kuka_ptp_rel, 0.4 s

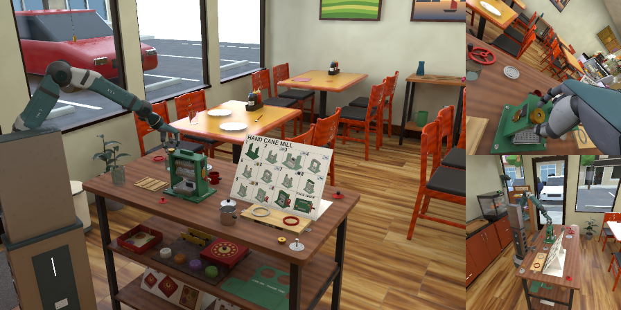R joints 100 29 98 16 0, -28 -611 216, 0 0 -100, -17 -99 0, 18, tips 7 24 125, 24 69 126, 6 45 69. Torso joints 691. Base. Camera -1636 272 878, 74 -57 -36, -62 -79 -2

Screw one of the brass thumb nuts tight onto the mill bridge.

GRIP(0.0)
SET_thumb({thumb_x 9.9, thumb_y 17.7, thumb_z -1.9})
SET_index({index_x -5.6, index_y -18.2, index_z -4.0})
